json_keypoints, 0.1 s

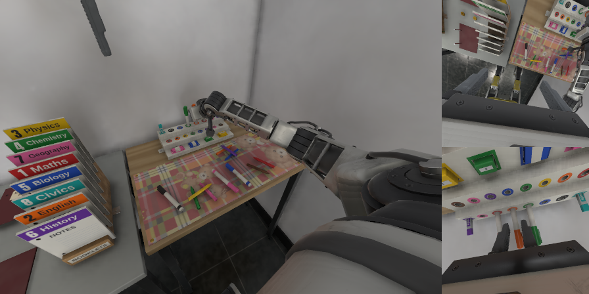R 675 -332 109, 80 -7 -60, 9 100 0, 25. L 433 -11 420, 0 0 -100, 0 -100 0, 110. Base. Head -36 40. Camera 109 -50 459, 62 -45 -64, -58 -81 0
{"right": {"points": [578.9, -323.0, 180.9, 672.7, -354.0, 109.3, 676.8, -309.5, 109.3]}, "left": {"points": [432.6, -11.1, 539.6, 432.6, -76.1, 419.6, 432.6, 53.9, 419.6]}, "base": [0.0, 0.0, 0.000], "head": [-0.621, 0.698]}

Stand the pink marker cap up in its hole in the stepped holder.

{"right": {"points": [536.2, -315.8, 192.9, 626.2, -345.2, 116.0, 629.3, -300.6, 115.4]}, "base": [-0.2, 0.0, 0.000], "head": [-0.622, 0.696]}
